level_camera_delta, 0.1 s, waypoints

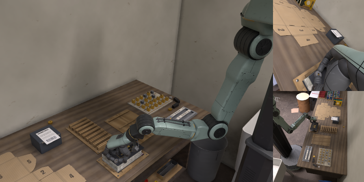R -67 849 858, 0 100 0, -96 0 29, 5, tips 22 38 128, 24 71 131, 8 54 76, -14 52 68. Base. Camera 899, 2 48 88, 100 -3 0

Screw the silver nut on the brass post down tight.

R502501499501549499495t501510496i502489495m500500500r500500500 B500500501
